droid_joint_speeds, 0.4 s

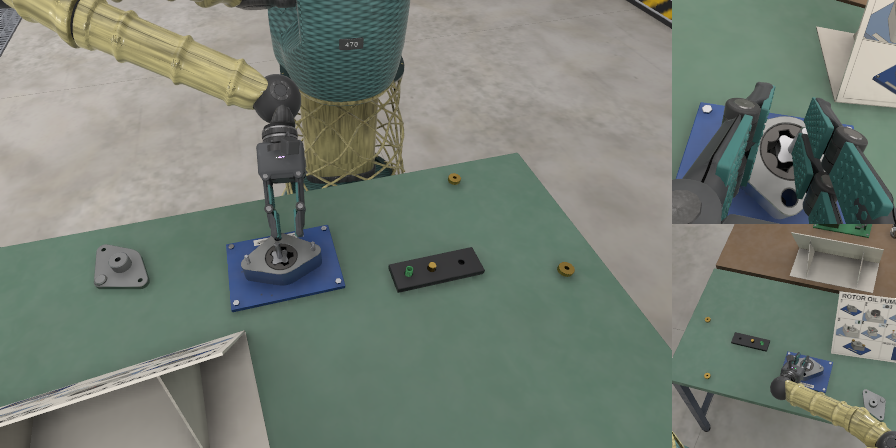R joints 119 50 51 134 31 67 105, 719 -182 111, 83 -1 -55, -2 -100 0, 27. Torso joints 530. Camera 1170 -133 664, -63 5 -78, 11 99 -2

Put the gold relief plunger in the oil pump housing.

[-0.08, -0.38, 0.17, 0.02, 0.08, 0.17, 0.19, 0.54, 0.000]
